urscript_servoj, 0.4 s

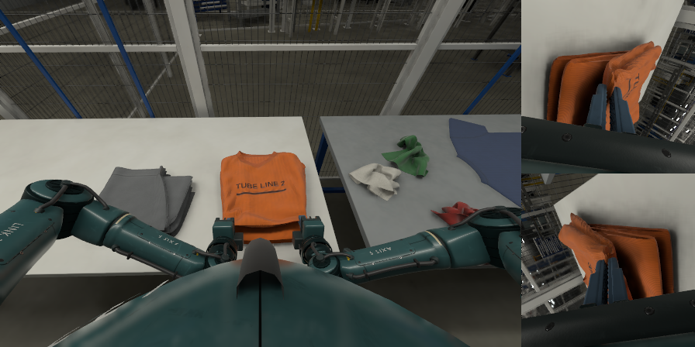R joints 52 38 -113 118 -20 -83 21, 406 -126 879, 85 3 -52, -52 -1 -85, 3. L joints 61 26 -121 117 -7 -92 29, 394 89 881, 82 2 -57, 57 2 82, 7. Torso joints 496. Base. Head 0 48. Camera 108 0 1422, 67 0 -74, 0 -100 0
servoj([0.9149, 0.6644, -1.9734, 2.0602, -0.3542, -1.4525, 0.3608]) # right
rq_move(247) # right
servoj([1.0659, 0.4589, -2.1117, 2.0464, -0.1283, -1.6082, 0.4980]) # left
rq_move(239) # left
set_torso([0.496])
set_base([0.000, 0.000, 0.0000])
set_head([-0.0016, 0.8388])

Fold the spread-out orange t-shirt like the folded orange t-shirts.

servoj([0.8592, 0.6383, -2.0046, 1.9920, -0.5430, -1.4994, 0.4267]) # right
rq_move(218) # right
servoj([1.0656, 0.4589, -2.1125, 2.0466, -0.1302, -1.6089, 0.4985]) # left
rq_move(246) # left
set_base([0.000, 0.000, 0.0001])
set_head([-0.0027, 0.8388])
